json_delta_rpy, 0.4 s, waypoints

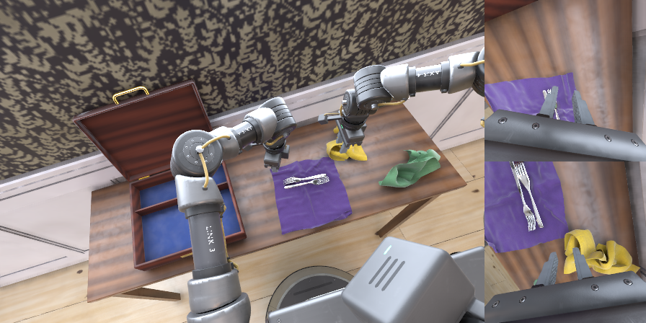R 537 -196 100, 0 6 -100, 99 -15 -1, 30. L 553 31 77, 1 0 -100, 87 -50 1, 28. Base. Camera 128 145 883, 51 -1 -86, -26 -95 -15

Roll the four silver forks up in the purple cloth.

{"right": {"position": {"x": 2.2, "y": 26.2, "z": -15.5}, "rotation": {"roll": -3.5, "pitch": 0.0, "yaw": -0.1}}, "left": {"position": {"x": 9.8, "y": 3.7, "z": -6.9}, "rotation": {"roll": 0.0, "pitch": 0.2, "yaw": 21.4}}}
